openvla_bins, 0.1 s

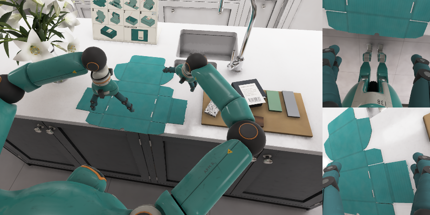R 81 -125 950, -15 9 98, 86 50 9, 126, tips 0 -75 146, 12 74 147, -12 74 147. L -187 -2 821, 5 60 80, 99 9 -13, 126, tips 0 75 145, 12 -74 147, -12 -74 147. Base. Camera 824, -5 -60 -80

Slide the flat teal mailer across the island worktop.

121 125 130 132 128 117 255 128 128 128 128 128 128 128 128 128 128 128 128 128 128 128 255 128 128 128 128 128 128 128 128 128 128 128 128
